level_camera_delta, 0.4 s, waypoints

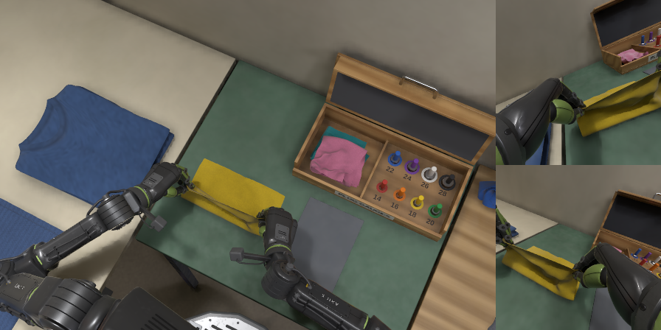R -28 1435 390, -33 88 35, 35 -24 91, 0, tips 14 46 123, 22 52 126, 4 49 126, -13 47 121, -27 49 109. L -211 1438 480, 42 90 12, -41 31 -86, 0, tips 14 -43 124, 22 -49 125, 3 -49 126, -13 -46 122, -28 -49 109. Base. Camera 2371, -4 94 35, 100 4 0

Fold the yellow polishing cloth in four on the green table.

R511513520501500499500t505532481i497477489m501488493r500500500l499500500 L511513521499500499500t506464480i496521490m502512493r500500500l500499500 B500500500
